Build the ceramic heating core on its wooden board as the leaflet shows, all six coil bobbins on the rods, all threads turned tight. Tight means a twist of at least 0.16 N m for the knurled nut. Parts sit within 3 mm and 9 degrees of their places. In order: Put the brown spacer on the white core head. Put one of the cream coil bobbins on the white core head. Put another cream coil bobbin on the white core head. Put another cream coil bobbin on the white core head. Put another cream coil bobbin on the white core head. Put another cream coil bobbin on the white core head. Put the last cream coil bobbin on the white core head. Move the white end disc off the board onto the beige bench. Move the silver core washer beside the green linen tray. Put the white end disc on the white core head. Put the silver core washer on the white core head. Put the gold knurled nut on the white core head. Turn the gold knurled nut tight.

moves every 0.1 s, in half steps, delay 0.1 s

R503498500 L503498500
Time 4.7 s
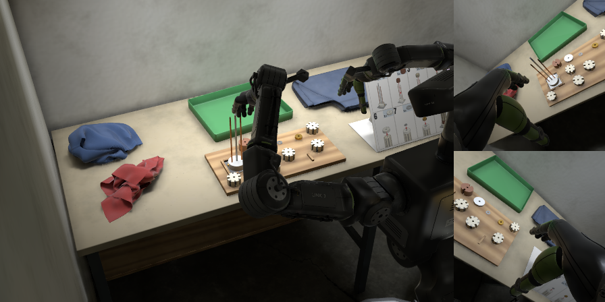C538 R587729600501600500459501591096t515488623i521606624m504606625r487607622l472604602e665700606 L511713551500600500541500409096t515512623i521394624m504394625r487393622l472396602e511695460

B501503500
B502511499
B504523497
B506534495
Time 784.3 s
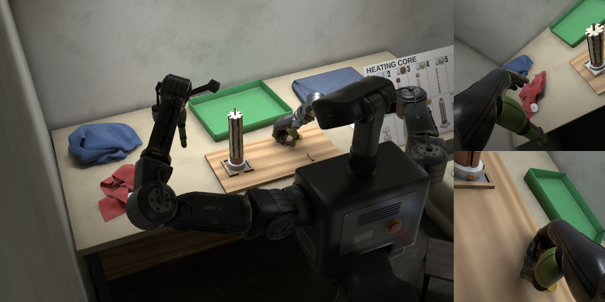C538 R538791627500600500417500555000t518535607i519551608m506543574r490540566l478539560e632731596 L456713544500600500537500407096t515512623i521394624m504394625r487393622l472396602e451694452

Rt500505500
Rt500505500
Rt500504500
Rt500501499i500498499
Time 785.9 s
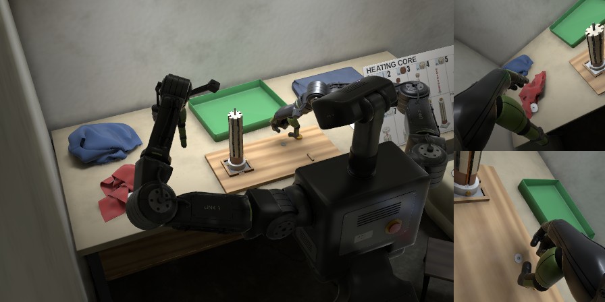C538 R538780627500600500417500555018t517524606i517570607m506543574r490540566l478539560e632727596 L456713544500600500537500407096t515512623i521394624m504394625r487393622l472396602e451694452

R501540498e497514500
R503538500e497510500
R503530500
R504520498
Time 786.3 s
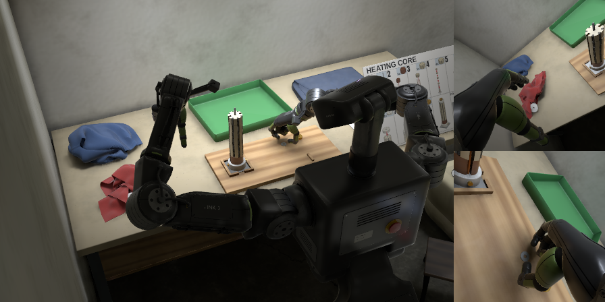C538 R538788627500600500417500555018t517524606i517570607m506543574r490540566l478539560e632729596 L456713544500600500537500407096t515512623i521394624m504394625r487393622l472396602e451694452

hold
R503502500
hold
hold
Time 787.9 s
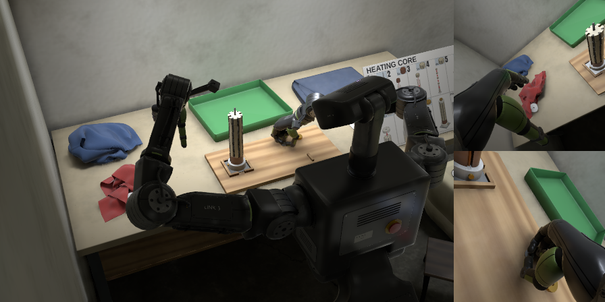C538 R538791627500600500417500555000t517534606i519555608m507543574r490540566l478539560e632731596 L456713544500600500537500407096t515512623i521394624m504394625r487393622l472396602e451694452

Rt500501500i500496500
Rt500501499i500498499m500500499r500500499l501500499
Rt501503498i501496498m500500497r500500497l501500497
Rt501504498
Rm500500497r500500497l501500497
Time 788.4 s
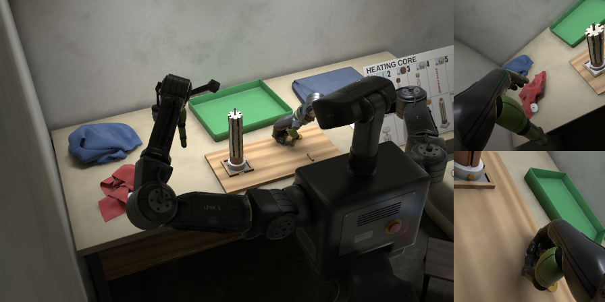C538 R538791627500600500417500555000t518537605i520550607m507543572r490540564l479539558e632731596 L456713544500600500537500407096t515512623i521394624m504394625r487393622l472396602e451694452

Rt500502500m500500497r500500497l501500497
Rm500500497r500500497l500500498
R501496498i500499500
R503484500t500498500i499504500m499500500r500501500l500500501
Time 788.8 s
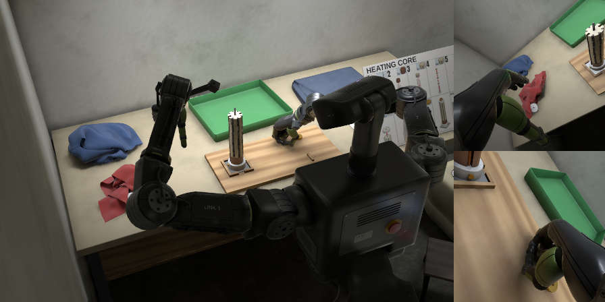C538 R538791627500600500417500555000t518538606i520550607m507543569r490540561l479539555e632731596 L456713544500600500537500407096t515512623i521394624m504394625r487393622l472396602e451694452

R503472500t500493500i498513501m500500502r500500503l500500503
R504464498t500489500i498516500r500500504
R502460497t499488502i498516501m500500502r500500504l500500503
R501462498i499510500m500500502r500500502
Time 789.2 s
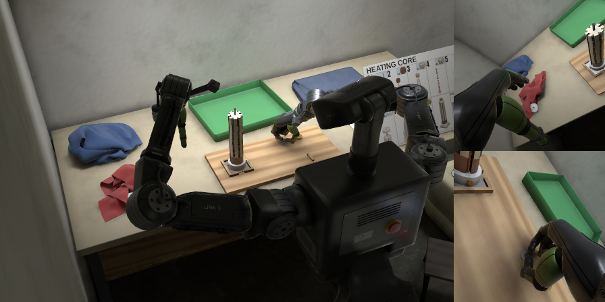C538 R538787627500600500417500555005t518532605i518560608m506543570r490540563l479539557e632729596 L456713544500600500537500407096t515512623i521394624m504394625r487393622l472396602e451694452

R501468498t499496501m500500504r500500502l500500502
R501480498
Rt500499499
hold
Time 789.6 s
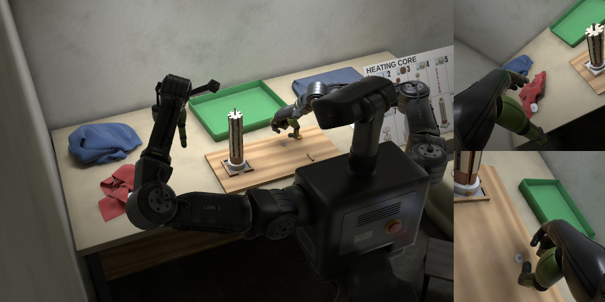C538 R538780627500600500417500555017t516524607i517570608m506543574r490540566l478539560e632726596 L456713544500600500537500407096t515512623i521394624m504394625r487393622l472396602e451694452

hold
R503516500
R503532500
R503540500
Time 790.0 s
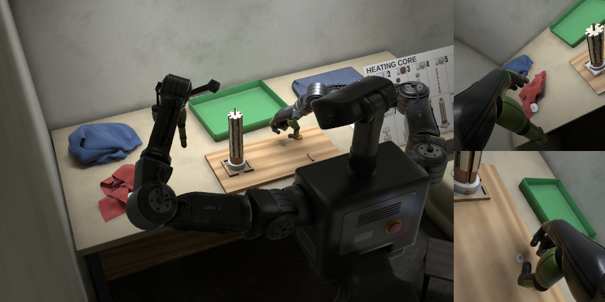C538 R538784627500600500417500555018t517524606i517570608m507543574r490540566l478539560e632728596 L456713543500600500537500407096t515512623i521394624m504394625r487393622l472396602e451694452

R500536500
R501530498
R503518500
R503508500
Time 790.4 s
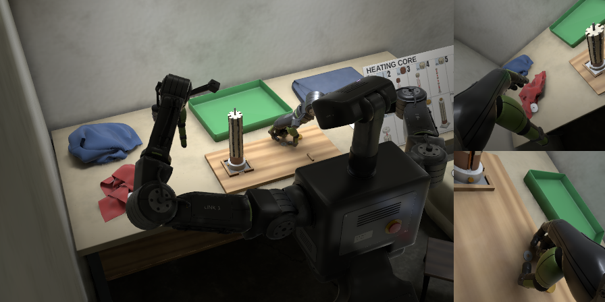C538 R538790627500600500417500555018t517524606i517570608m507543574r490540566l478539560e632731596 L456713544500600500537500407096t515512623i521394624m504394625r487393622l472396602e451694452

R503500500
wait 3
Rt501505500i501495500
hold
Ri500495500
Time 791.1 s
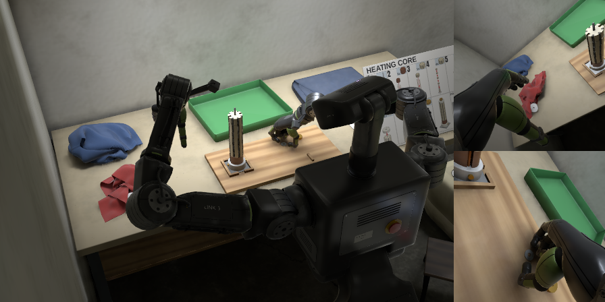C538 R538791627500600500417500555017t517524606i517569608m507543574r490540566l478539560e632732596 L456713544500600500537500407096t515512623i521394624m504394625r487393622l472396602e451694452

Ri500495500
Rt500501500i500495500
Rt500501500i501495500
Rt500503500i501495500
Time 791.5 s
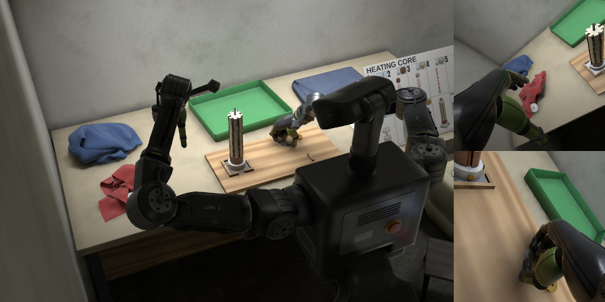C538 R538791627500600500417500555009t518529606i518563608m507543574r490540566l478539560e632732596 L456713544500600500537500407096t515512623i521394624m504394625r487393622l472396602e451694452

Rt500504500i501495500
Rt500504500i500495500
Rt500504500i500495500
Rt500503500i500495500
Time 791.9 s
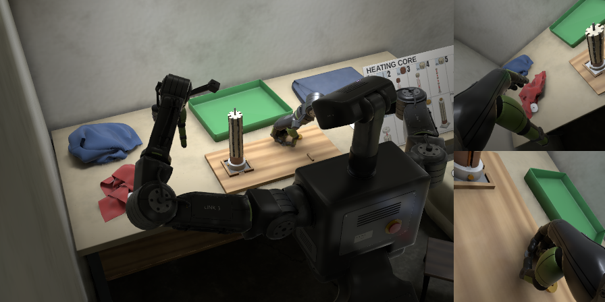C538 R538791627500600500417500555003t518533606i519557608m507543574r490540566l478539560e632732596 L456713544500600500537500407096t515512623i521394624m504394625r487393622l472396602e451694452

Rt500503500i501495500
Rt500503500
Rt500501499i500498499r500500499l501500499
Rt500503498i500496497m500500497r500500497l501500497
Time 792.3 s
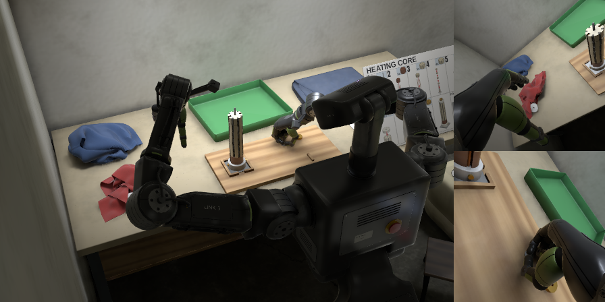C538 R538791627500600500417500555000t518537606i519551608m507543574r490540566l479539560e632732596 L456713544500600500537500407096t515512623i521394624m504394625r487393622l472396602e451694452

Rt500504498
Rm500500497r500500497
Rt500501500i500499500m500500497r500500497l500500497
Rt500501500m500500497r500500497
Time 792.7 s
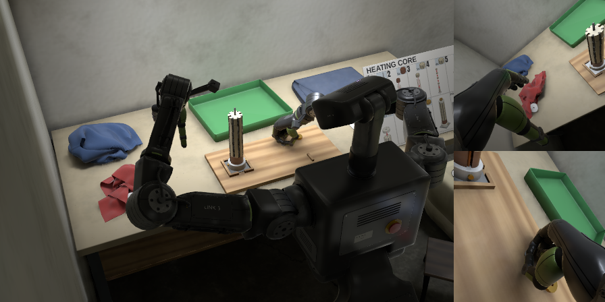C538 R538791627500600500417500555000t518538606i520550607m507543571r490540563l479539557e632732596 L456713544500600500537500407096t515512623i521394624m504394625r487393622l472396602e451694452

R503496500e500492500
R503486500t500498500i499504500m499500500r500501500l500500501
R501472498t500493500i498513501m500500502r500500502l500500503
R502466497t499489500i498516500m500500505l500500504
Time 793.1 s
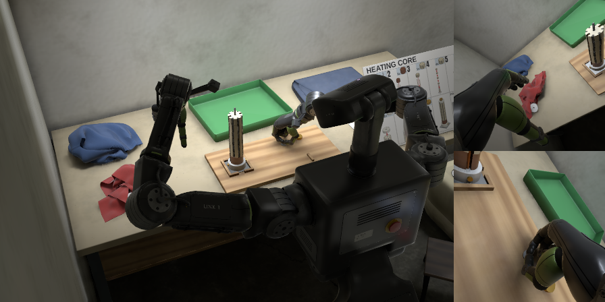C538 R538789627500600500417500555000t517537606i519552607m506543569r491540561l479539555e632730596 L456713544500600500537500407096t515512623i521394624m504394625r487393622l472396602e451694452

R503460500t500488501i498516500m500500505r500500502l500500504
R503462500t500491502m500500502r500500502l500500502
R501468498t500496500m500500501
R501482498r500500502
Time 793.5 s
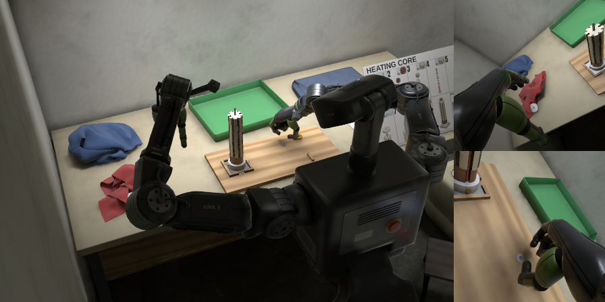C538 R538782627500600500417500555017t517524607i517569607m506543573r491540564l478539559e632727596 L456713543500600500537500407096t515512623i521394624m504394625r487393622l472396602e451694452

R501492498
Rr499500502
hold
R504500498
R504514498
R503532500
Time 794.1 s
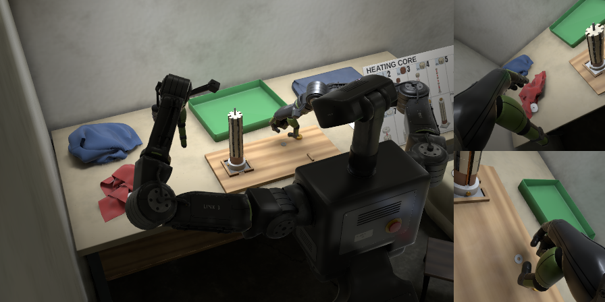C538 R538781627500600500417500555018t517524606i517570607m507543574r490540566l478539559e632727596 L456713544500600500537500407096t515512623i521394624m504394625r487393622l472396602e451694452

R503540500
R503538500e497514500
R503528500e497506500
R503518500
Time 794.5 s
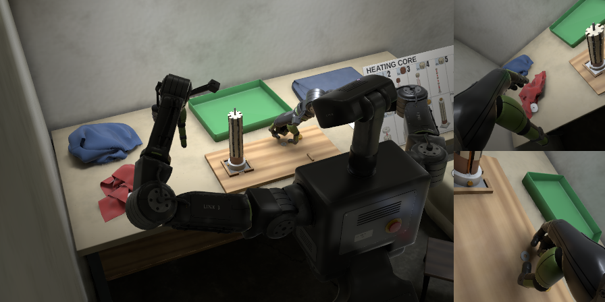C538 R538789627500600500417500555018t517524606i517570607m507543574r490540566l478539559e632730596 L456713544500600500537500407096t515512623i521394624m504394625r487393622l472396602e451694452

hold
hold
hold
Rt500505500i500495500
hold
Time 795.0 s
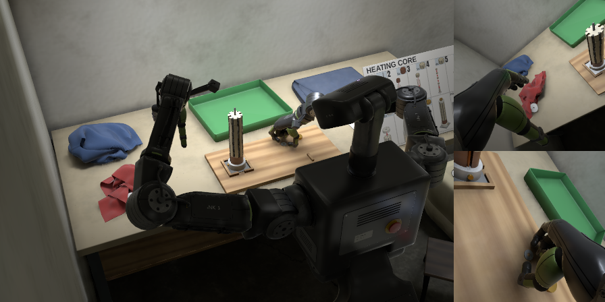C538 R538791627500600500417500555018t517524606i517570607m507543574r490540566l478539559e632731596 L456713544500600500537500407096t515512623i521394624m504394625r487393622l472396602e451694452

Ri501495500
Ri501495500
Ri501495500
Rt500497500i500495500
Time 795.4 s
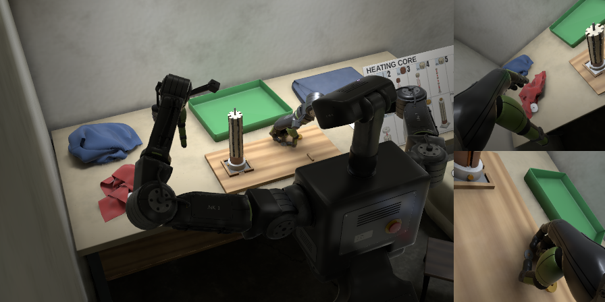C538 R538791627500600500417500555010t517529606i518564608m507543574r490540566l478539559e632731596 L456713544500600500537500407096t515512623i521394624m504394625r487393622l472396602e451694452

Rt500496500i500495500
Ri500495500
Ri500495500
Ri500495500
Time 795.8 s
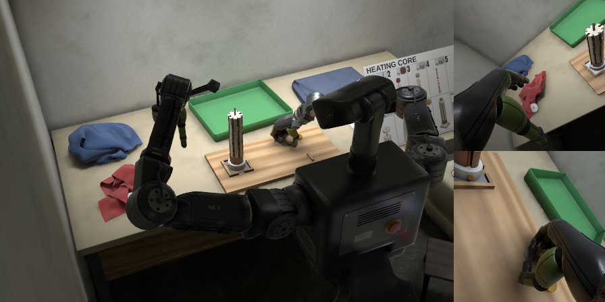C538 R538791627500600500417500555010t517526606i518557608m507543574r490540566l478539559e632731596 L456713544500600500537500407096t515512623i521394624m504394625r487393622l472396602e451694452

Ri501495500
Rt500501500i500499499
Rt500504499i500498498m500500499r500501498l501500499
Rt500505500i500498500m500500501r500501500l501500500
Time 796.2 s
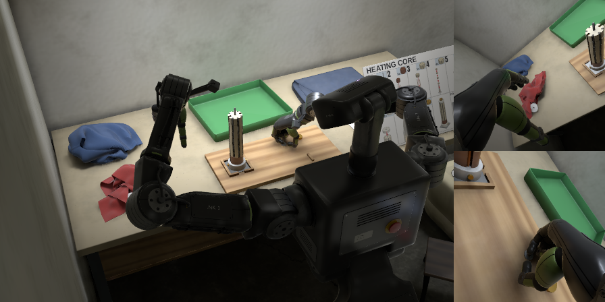C538 R538791627500600500417500555008t517526606i519553608m507543574r490540566l478539559e632731596 L456713544500600500537500407096t515512623i521394624m504394625r487393622l472396602e451694452

hold
Rt500504501r500500501l500500501
Rt500505500
hold
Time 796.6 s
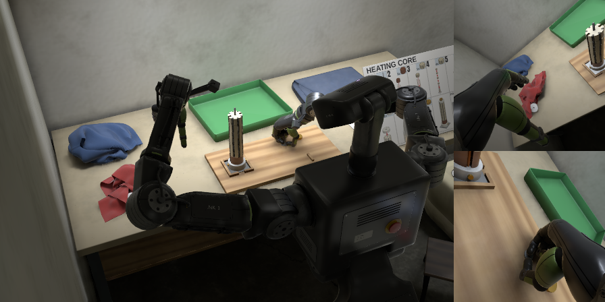C538 R538791627500600500417500555001t517531606i519551608m507543574r490540566l479539559e632731596 L456713544500600500537500407096t515512623i521394624m504394625r487393622l472396602e451694452

Rt500505500
Rt500505500
Rt500505500
Rt500505500
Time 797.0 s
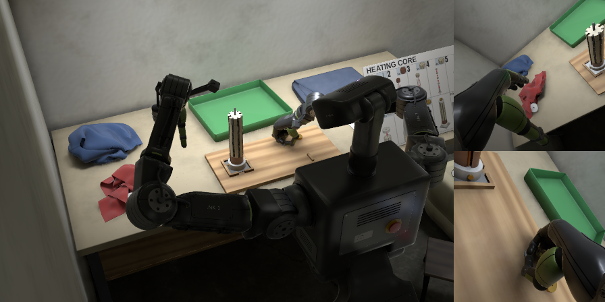C538 R538791627500600500417500555000t517537607i519551608m507543574r490540566l479539560e632731596 L456713544500600500537500407096t515512623i521394624m504394625r487393622l472396602e451694452

Rt500505500
Rt501501499i501498499
Rt501502498i501497498m500500498r500500498l500500498
R502492497t501500498i500499498
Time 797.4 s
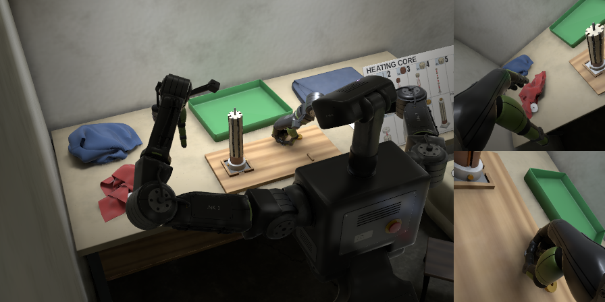C538 R538791627500600500417500555000t517540607i520551608m507543574r490540566l479539560e632731596 L456713544500600500537500407096t515512623i521394624m504394625r487393622l472396602e451694452

R502480497t500494500i499507500r500500499l500500499
R503468500t500488500i498516500m499500501r500500501l501500501
R503462500t499486501i498517500
R501460498t499489501i498513500
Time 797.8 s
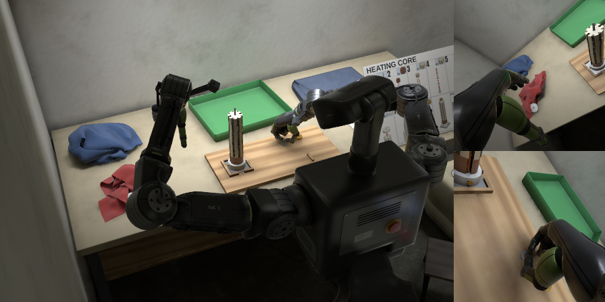C538 R538785627500600500417500555009t517530606i518564608m506543574r490540566l479539559e632728596 L456713543500600500537500407096t515512623i521394624m504394625r487393622l472396602e451694452

R501464498i499506500
R501474498t500498500
R503488500
R503496500
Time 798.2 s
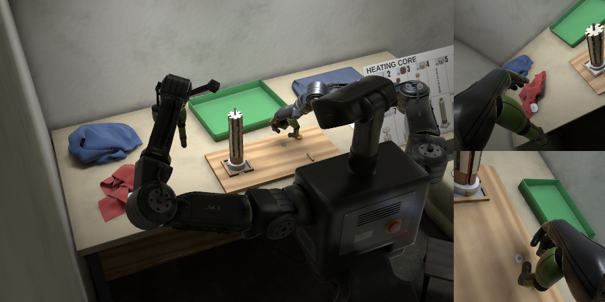C538 R538780627500600500417500555018t517524607i517570608m506543574r490540566l479539559e632726596 L456713543500600500537500407096t515512623i521394624m504394625r487393622l472396602e451694452

hold
hold
R501514498
R501532498
R502540497
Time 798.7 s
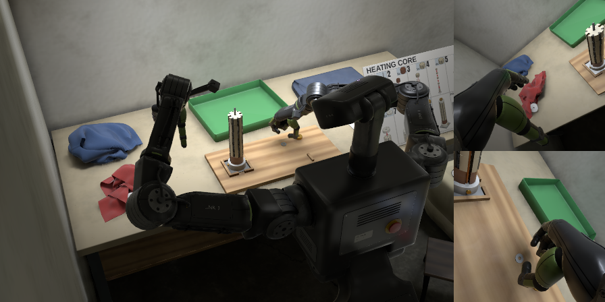C538 R538783627500600500417500555018t517524607i517570608m506543574r490540566l479539559e632727596 L456713543500600500537500407096t515512623i521394624m504394625r487393622l472396602e451694452

R503536500
R503530500
R503520500
hold
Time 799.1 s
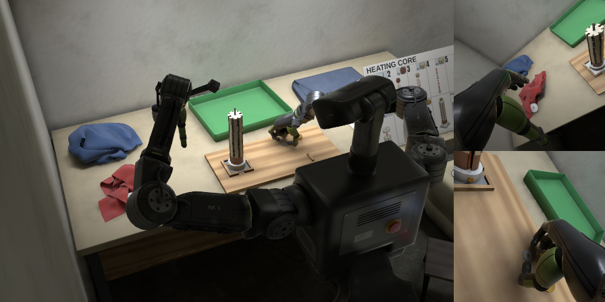C538 R538791627500600500417500555018t517524607i517570608m506543574r490540566l479539559e632731596 L456713544500600500537500407096t515512623i521394624m504394625r487393622l472396602e451694452

hold
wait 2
Rt501505500i501495500
R501498498
Ri500495500
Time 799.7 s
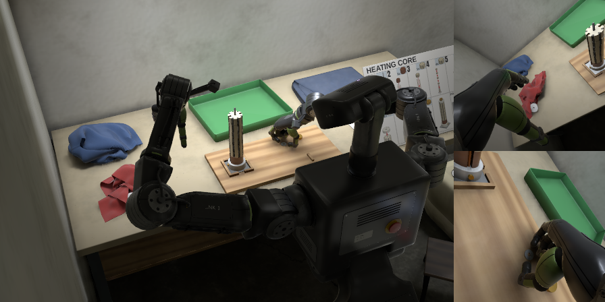C538 R538791627500600500417500555017t517525607i517570608m506543574r490540566l479539559e632732596 L456713544500600500537500407096t515512623i521394624m504394625r487393622l472396602e451694452

Ri500495500
Ri500495500
Rt500501500i501495500
Rt500503500i501495500
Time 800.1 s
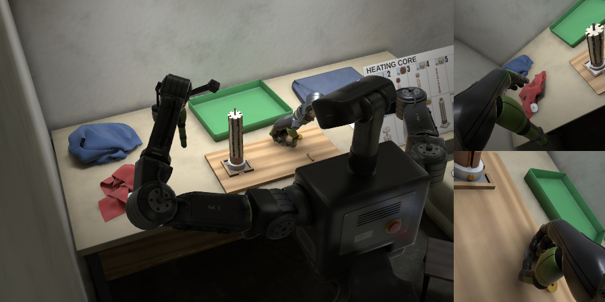C538 R538791627500600500417500555009t518529607i518563608m506543574r490540566l479539559e632732596 L456713544500600500537500407096t515512623i521394624m504394625r487393622l472396602e451694452

Rt500504500i501495500
Ri500495500
Rt499503500i500495500
Rt499503500i500495500
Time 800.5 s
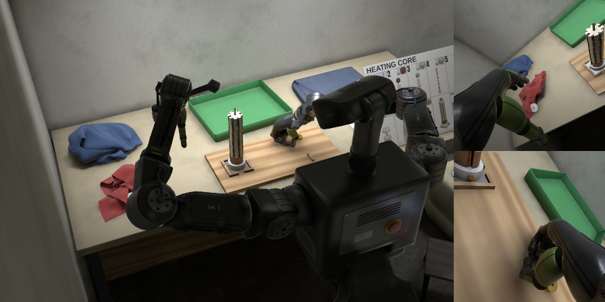C538 R538791627500600500417500555003t518533607i519558608m506543574r490540566l479539559e632732596 L456713544500600500537500407096t515512623i521394624m504394625r487393622l472396602e451694452

Rt500503499i501495499
Rt500503499
Rt500501499
Rt500503500i500498500
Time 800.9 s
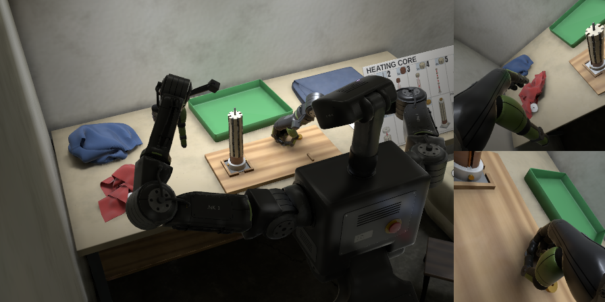C538 R538791627500600500417500555000t517537606i519552608m506543574r490540566l479539559e632732596 L456713544500600500537500407096t515512623i521394624m504394625r487393622l472396602e451694452

Rt500504500
hold
Rt500504500
Rt500501499i500498499
R503496500t501501499i501497498m500500499r500500499l500500499
R503486500t500497500i500502499e499484502
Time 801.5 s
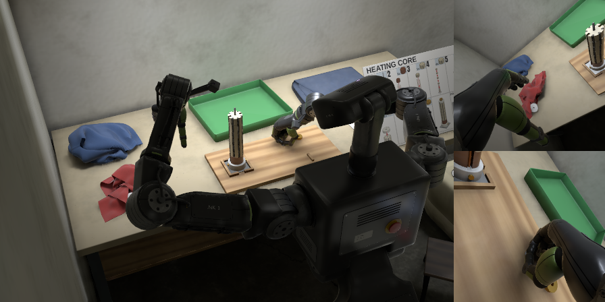C538 R538791627500600500417500555000t517540607i519552608m506543574r490540566l479539559e632732596 L456713544500600500537500407096t515512623i521394624m504394625r487393622l472396602e451694452

R503472500t500490500i499511500m500501500r501500500l500499500e501478498
R502464497t499486500i498517500r500500501l500500501e504484501
R501460498i498516500m500500501
R504466498t500492501
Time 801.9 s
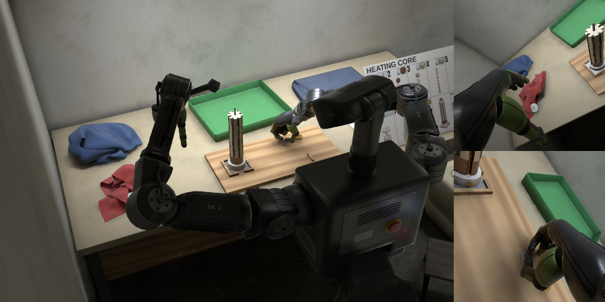C538 R538785627500600500417500555010t517529606i518564608m506544574r490540566l479539559e632728596 L456713543500600500537500407096t515512623i521394624m504394625r487393622l472396602e451694452

R503466500t500496500
R503480500t500498500
hold
R501498498
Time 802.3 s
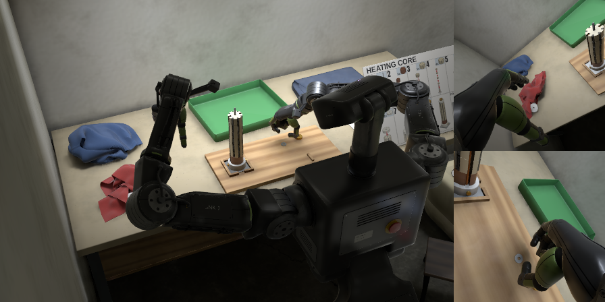C538 R538780627500600500417500555018t517524607i517570608m506543574r490540566l479539560e632726596 L456713543500600500537500407096t515512623i521394624m504394625r487393622l472396602e451694452

hold
R502502497
R501516498
R503530500
R503538500
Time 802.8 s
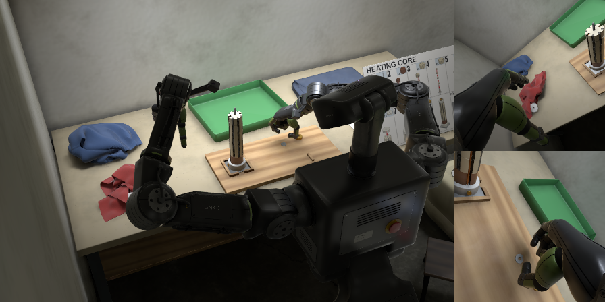C538 R538783627500600500417500555018t517524606i517570608m506543574r490540566l479539560e632728596 L456713543500600500537500407096t515512623i521394624m504394625r487393622l472396602e451694452

R503538500
R503530500
R503518500
R503508500
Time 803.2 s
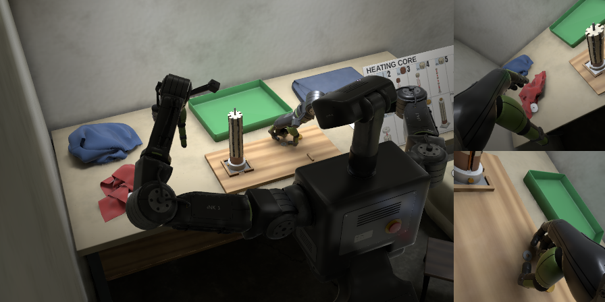C538 R538790627500600500417500555018t517524606i517570608m506543574r490540566l479539560e632731596 L456713544500600500537500407096t515512623i521394624m504394625r487393622l472396602e451694452

hold
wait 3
Rt501505500i500495500
hold
Ri500495500
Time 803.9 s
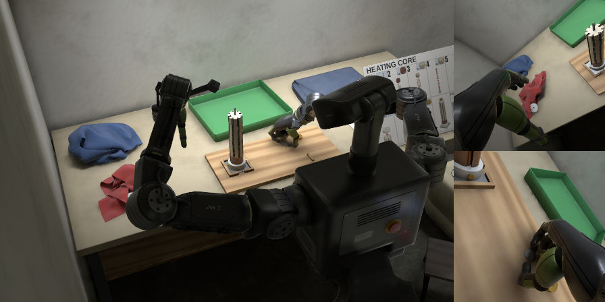C538 R538791627500600500417500555015t517526607i517568608m506543574r490540566l479539560e632732596 L456713544500600500537500407096t515512623i521394624m504394625r487393622l472396602e451694452

Ri501495500
Rt500501500i501495500
Rt499497500i500495500
Rt499496500i500495500
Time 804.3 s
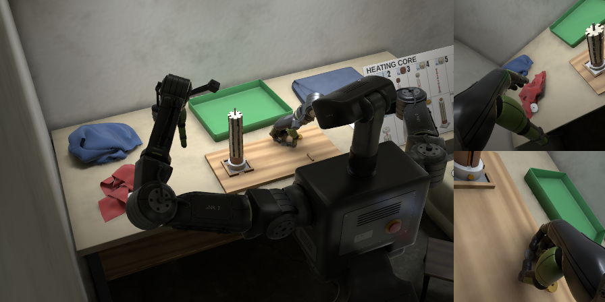C538 R538791627500600500417500555009t518529607i518562608m506543574r490540566l479539560e632732596 L456713544500600500537500407096t515512623i521394624m504394625r487393622l472396602e451694452

Ri500495500
Ri501495500
Ri501495500
Ri501495500
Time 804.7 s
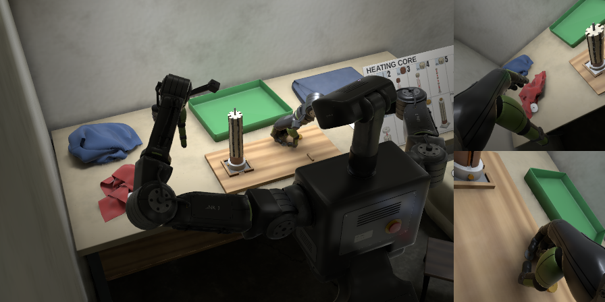C538 R538791627500600500417500555010t517525607i519557608m506543574r490540566l479539560e632732596 L456713544500600500537500407096t515512623i521394624m504394625r487393622l472396602e451694452

Ri500495500
Rt500503499i500498499r500500499
Rt501506499i501497498m500500497r500500497l500500497
Rt501505500i500498500m500501500r501500500l501500500
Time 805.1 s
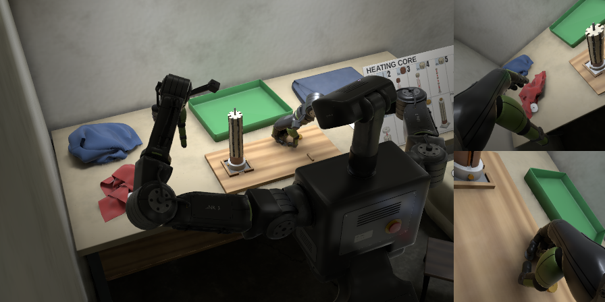C538 R538791627500600500417500555006t517527606i519553608m506543574r490540566l479539560e632732596 L456713544500600500537500407096t515512623i521394624m504394625r487393622l472396602e451694452

Rt501504500r500500501
Rt500504501m500500502l500500502
Rt500505500
Rt500505500m500500501
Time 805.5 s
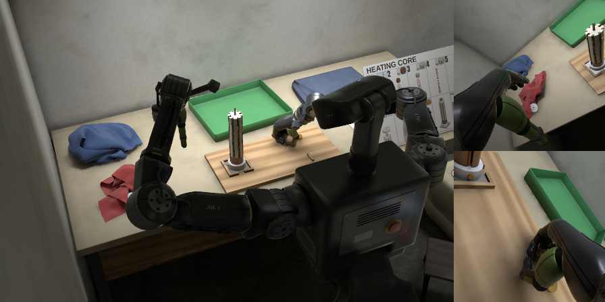C538 R538791627500600500417500555001t518532606i519551608m506544573r490540566l479539560e632732596 L456713544500600500537500407096t515512623i521394624m504394625r487393622l472396602e451694452

Rt500505500
Rt500505500
Rt500505500
Rt500505500
